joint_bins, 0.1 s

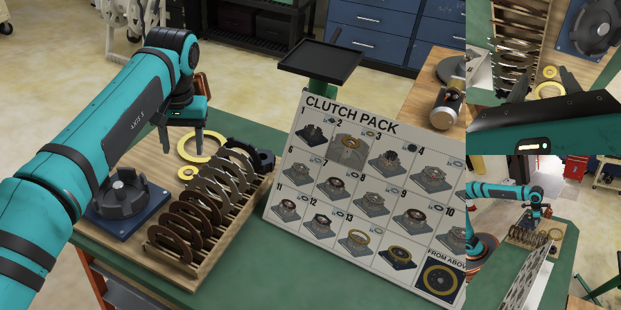R joints -16 11 77 0 93 -14, 736 198 1060, 0 0 -100, -51 86 0, 61. Base. Camera 239 -284 1629, 62 44 -65, 57 -82 -1

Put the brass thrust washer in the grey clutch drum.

127 132 128 128 124 122 142 128 128 128
